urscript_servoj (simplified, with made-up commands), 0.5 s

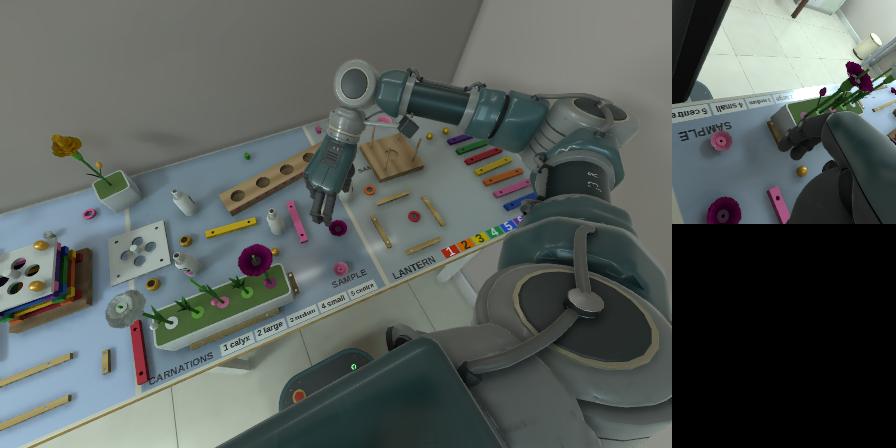R joints 65 61 -72 106 115 -84 -83, 402 -171 141, 0 1 -100, -57 82 1, 77, tips 15 1 125, 24 92 126, 6 93 126, -10 40 66, -21 39 60. Torso joints 713. Base. Head -26 60. Camera 113 -34 617, 45 -21 -87, -43 -90 0
servoj([1.1341, 1.0615, -1.2498, 1.8578, 1.9986, -1.4724, -1.4514])
rq_move(52)
set_thumb([0.015, 0.001, 0.125])
set_index([0.024, 0.092, 0.126])
set_middle([0.006, 0.093, 0.126])
set_ring([-0.010, 0.040, 0.066])
set_little([-0.021, 0.039, 0.060])
set_torso([0.713])
set_base([0.000, 0.000, 0.0000])
set_head([-0.4496, 1.0512])

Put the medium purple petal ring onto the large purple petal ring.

servoj([1.0859, 1.0548, -1.2826, 1.8196, 1.9568, -1.4271, -1.5138])
rq_move(51)
set_ring([-0.010, 0.039, 0.066])
set_base([0.000, 0.000, 0.0003])
